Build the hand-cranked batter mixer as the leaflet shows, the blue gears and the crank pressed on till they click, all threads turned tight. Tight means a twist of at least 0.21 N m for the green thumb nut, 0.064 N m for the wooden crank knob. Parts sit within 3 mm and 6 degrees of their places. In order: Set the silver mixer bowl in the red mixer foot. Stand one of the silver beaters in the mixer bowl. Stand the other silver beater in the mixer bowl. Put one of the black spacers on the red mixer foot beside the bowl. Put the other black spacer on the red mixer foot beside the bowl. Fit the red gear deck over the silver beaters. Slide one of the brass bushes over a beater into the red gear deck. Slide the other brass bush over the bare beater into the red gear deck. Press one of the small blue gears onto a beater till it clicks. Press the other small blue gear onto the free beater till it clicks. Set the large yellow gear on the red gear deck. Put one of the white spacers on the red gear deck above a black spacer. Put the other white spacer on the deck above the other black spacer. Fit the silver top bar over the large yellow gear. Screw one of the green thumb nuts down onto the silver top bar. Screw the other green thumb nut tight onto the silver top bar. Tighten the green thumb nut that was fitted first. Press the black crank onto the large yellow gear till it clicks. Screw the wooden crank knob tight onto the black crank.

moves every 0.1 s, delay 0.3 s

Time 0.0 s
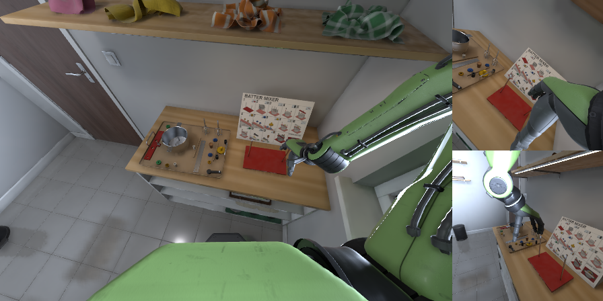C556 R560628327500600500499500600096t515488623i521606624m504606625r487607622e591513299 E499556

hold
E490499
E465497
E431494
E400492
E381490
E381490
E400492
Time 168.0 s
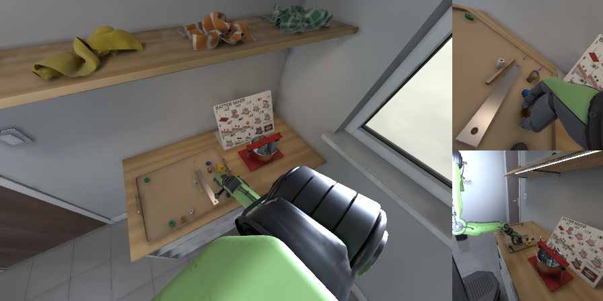C552 R493699341500600500456500590016t515530625i524561626m506561625r490540566e553631267 E459553

hold
Rr500500497
R500498501
R500487503500501500500r500501497
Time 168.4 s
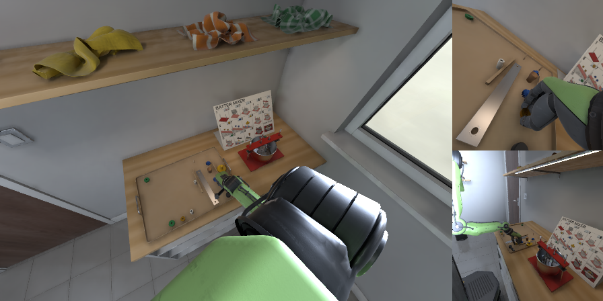C552 R493699341500600500456500590014t514532625i524561626m506561625r490540562e553631267 E459553

R501474508501503500500
R504464516501506500500
R508461525502508500500r500501498
R511463534502511499500
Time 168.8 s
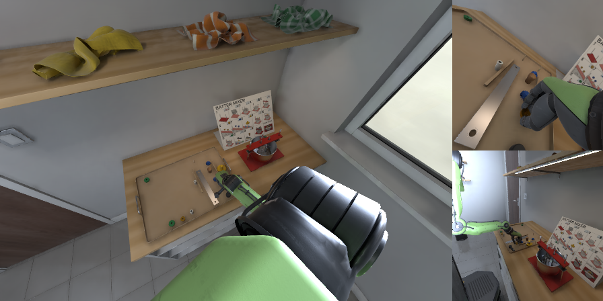C552 R493696342500600500457500590014t514531625i524561626m506561625r490541558e553631267 E459553

R514466539501513498500
R516469542501515497500
R519472542501517497500
R520474542501518497500
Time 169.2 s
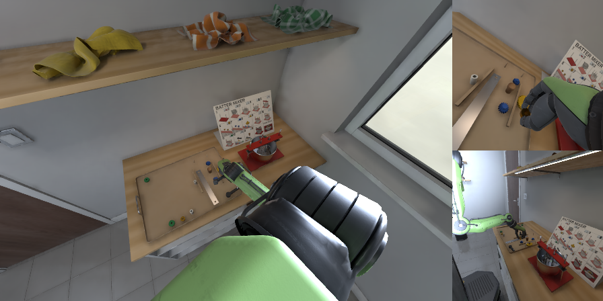C552 R497681353501600502469498595014t514531625i524561626m506561625r490542556e558629275 E459553

R520476540501518498500
R520478538500518498500
R520479537500518498500
R521480536500519499500
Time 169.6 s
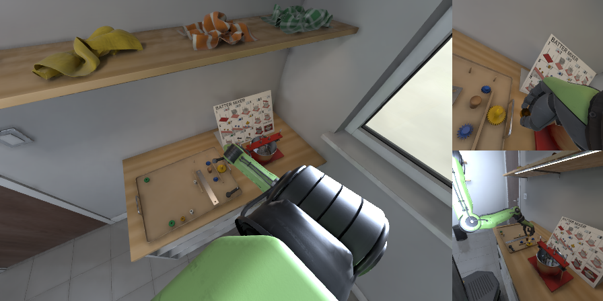C552 R504670370505600502492498600014t514531625i524561626m506561625r490542556e558626290 E459553

R521481534501519500500t503512497r500501499
R521482532501518500500
R521482530500518500500
R522482529500518500500
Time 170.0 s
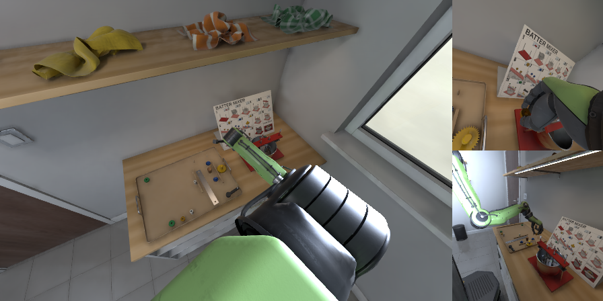C552 R512662384507600501518498598014t514531625i524561626m506561625r490542556e555621303 E459553

R522482528501518501500
R523483527501518502500
R522485524501517502500
R520487520501515502500
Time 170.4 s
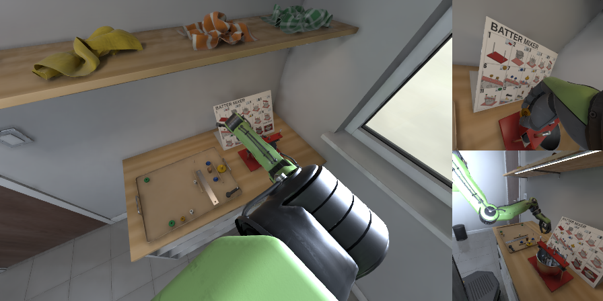C552 R521655397507600499543498590014t515531625i524561626m506561625r490543555e551616313 E459553

R517489516501513502500
R514491511501511502500
R512492507501510501500
R508495504500507501500
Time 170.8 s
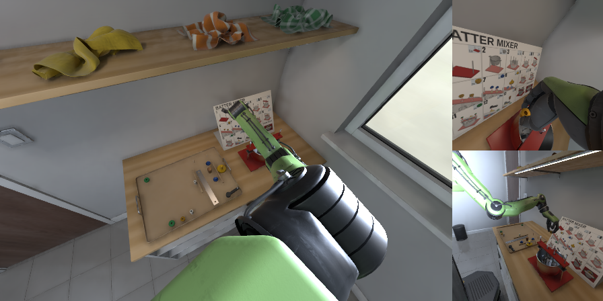C552 R528649406503600499562499578014t515531625i524561626m506561625r490543555e548609321 E459553

R505497503500505501500
R503498501
hold
R500500499500500500500
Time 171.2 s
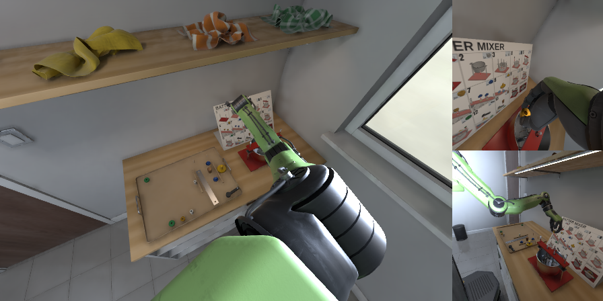C552 R532647409501600499572500570014t515531625i524561626m506561625r490543555e547606325 E459553

hold
R500500500 B500500499
B500500489
B500500472
B500500454
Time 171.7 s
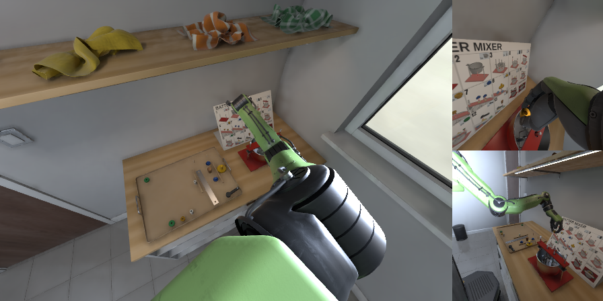C552 R533647410501600499573500568014t515531625i524561626m506561625r490543555e547606326 E459553

R503500499500501500500 B500500445
B500500449
B500500464
R497499500 B500500485
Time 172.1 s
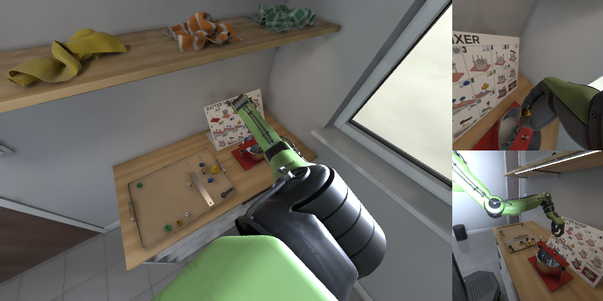C552 R533647410501600499573500568014t515531625i524561626m506561625r490543555e545606326 E459553

R495499500500499500500
hold
hold
hold
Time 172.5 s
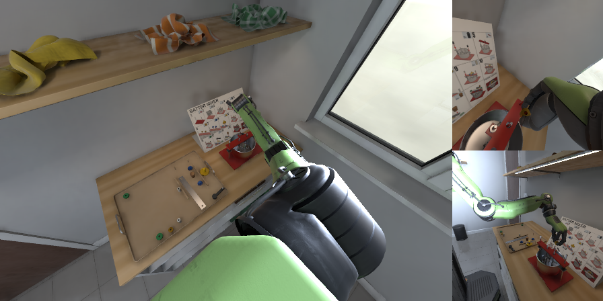C552 R533647410500600499573500568014t515531625i524561626m506561625r490543555e547606326 E459553

hold
hold
hold
R498509499500498500500
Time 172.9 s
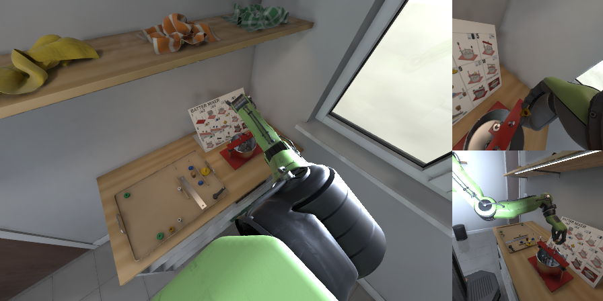C552 R533647410501600499573500568014t515531625i524561626m506561625r490543555e547606326 E459553

R498517498500497500500
R499520498500497501500
R500514499
R500508499500499500500
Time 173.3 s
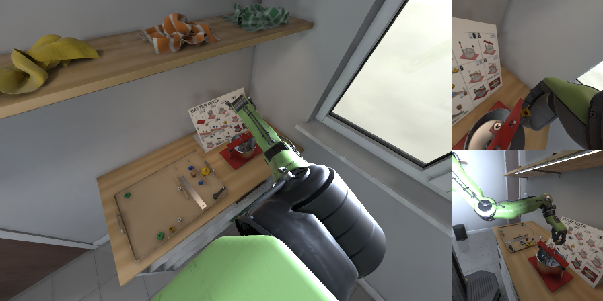C552 R533649409501600499572500570014t515531625i524561626m506561625r490543555e547606325 E459553

R500503500500499500500
R500500500
hold
R500500499
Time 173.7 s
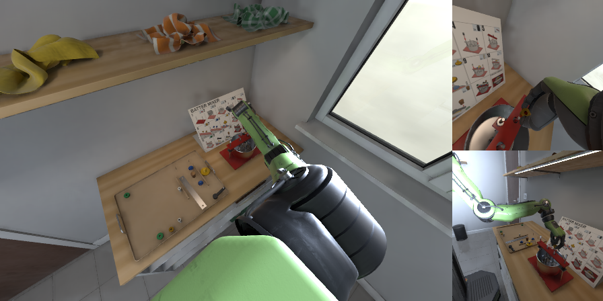C552 R533654409500600499570500571014t515531625i524561626m506561625r490543555e547608323 E459553

R500504499502500501500
R501509499504501502500
R501512499504500502500
R501512499503498501500
R500511499
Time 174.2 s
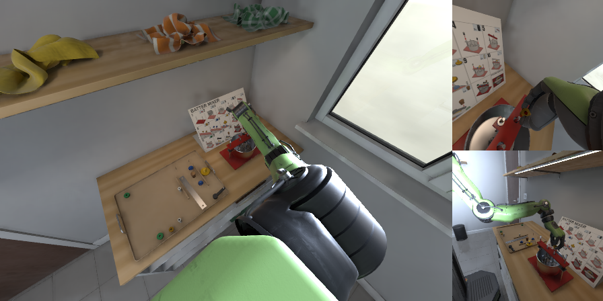C552 R533655409499600501570500571014t515531625i524561626m506561625r490543555e547608323 E459553

R500508499501498500500
R499505500
Rt501512496m500497499
R499500500500500500500
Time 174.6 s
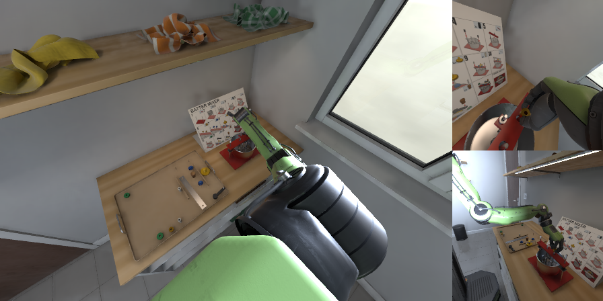C552 R533660409498600504569498573014t515531625i524561626m506561625r490543555e549610321 E459553

hold
hold
hold
hold
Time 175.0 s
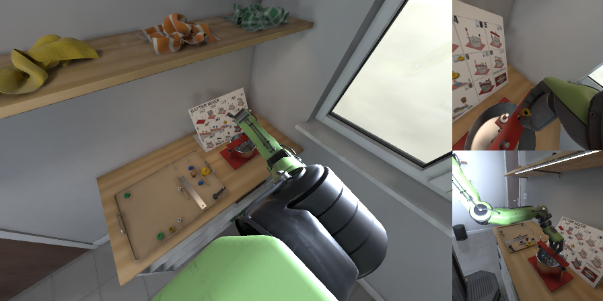C552 R533661409497600505568498573014t515532624i524561626m506561625r490543555e549610320 E459553

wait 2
R499506499500498500500
R499512500500495500500
R500513500500494500500
R500509500501496500500
R500505500501498500500
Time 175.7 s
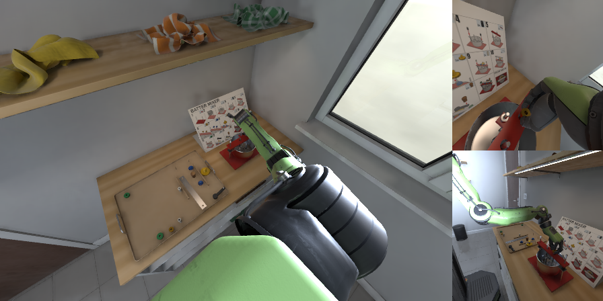C552 R533662409497600504567498574014t514532624i524561626m506561625r490543555e549610320 E459553

R499503500500499500500
R500503499t503513496i499491497m500495498
Rt503514496i498490497
Rt503515496m500494498
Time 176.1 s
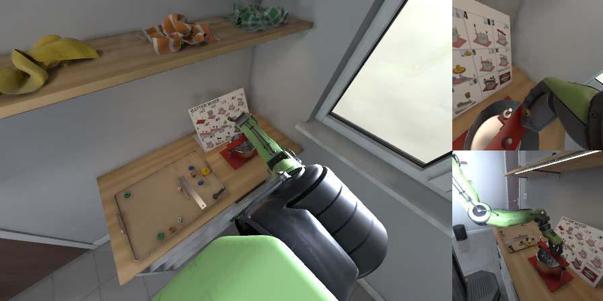C552 R533665409497600506563497578014t514532624i524561626m506561625r490543555e549611319 E459553

hold
R501503499i498489497
R501503500
hold
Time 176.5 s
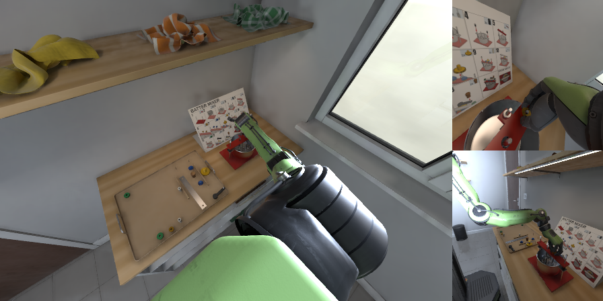C552 R532665409497600505563497578014t515533624i524561626m506561625r490543555e549612319 E459553

hold
R500503499
hold
hold
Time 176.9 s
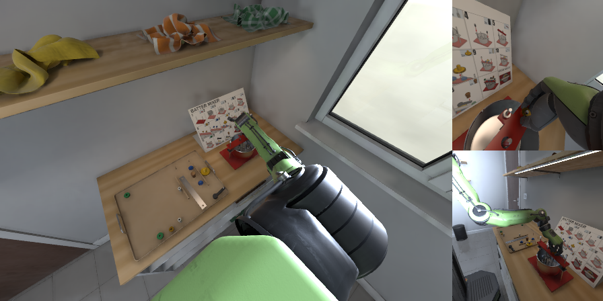C552 R533665409497600505563497578013t515532624i524561626m506561625r490543555e549611319 E459553

R500500501500500500500
hold
hold
R500501500
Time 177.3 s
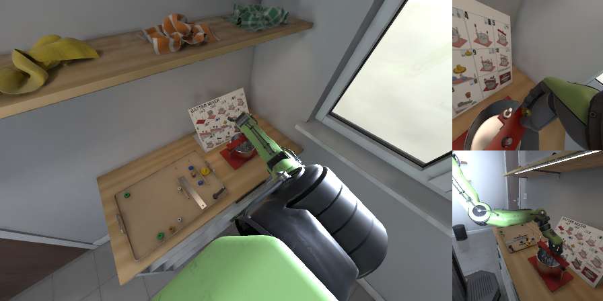C552 R532665409497600505563497578013t515532624i524561626m506561625r490543555e549611319 E459553

R500500500
hold
hold
hold
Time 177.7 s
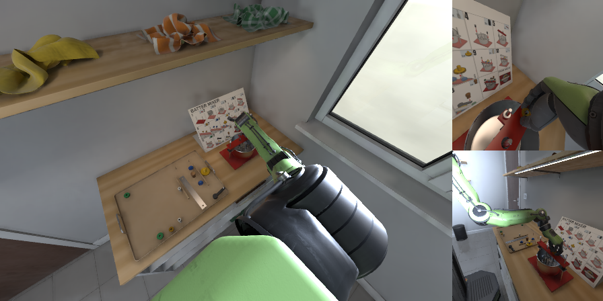C552 R532665409497600506563497578014t515532624i524560626m506561625r490543555e549611319 E459553

Rt504515495i498490496
hold
hold
hold
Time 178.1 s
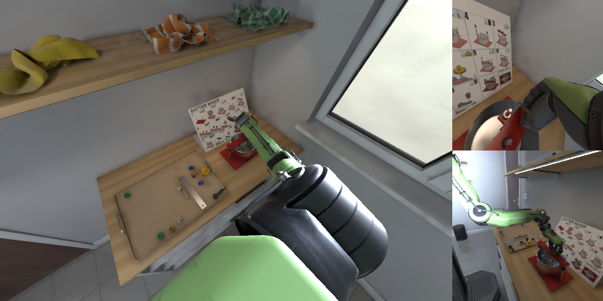C552 R532665409497600505563497578014t515532624i524560626m506561625r490543555e549611319 E459553

hold
R500502499t502509498i499494498m500497499
R501503499t500501500i500499500m500499500
Rt500499500i500501500m500501500
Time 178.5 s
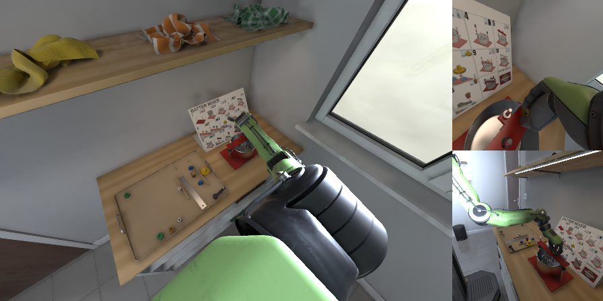C552 R532665409497600505563497578014t515532624i524560626m506561625r490543555e549611319 E459553

R501503499t500497500i500503500m500503500
R500502499t500496500i499504500m500504500
Rt500493500i500508500m500508500r500499502
Rt500493500i499507500m500506500r500498506
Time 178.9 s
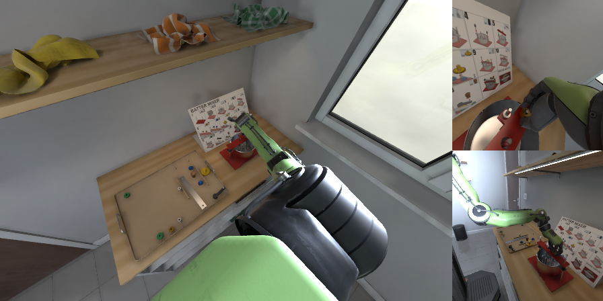C552 R533665409497600506563497578017t515530625i525562626m506562625r490543555e549611319 E459553

Rt500494500i500504499r500497507
Rr500498506
R500494500500501500500t500497500i500499500r500499505
R501482499500504499500t500498500
